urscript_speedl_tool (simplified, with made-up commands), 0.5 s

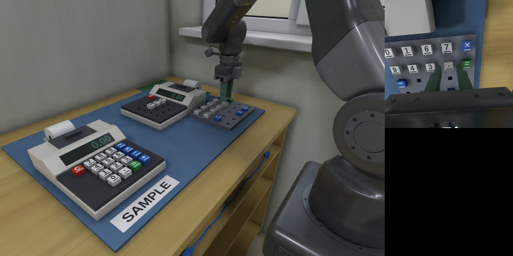R 127 320 785, 0 100 0, 59 0 81, 30. Base. Camera 377, 1 50 86, 100 -1 0

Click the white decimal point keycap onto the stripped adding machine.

speedl(in_tool([0.001, 0.000, 0.030, 0.00, 0.00, 0.00]), a=5)
rq_move(186)
set_base([0.000, 0.000, 0.000])
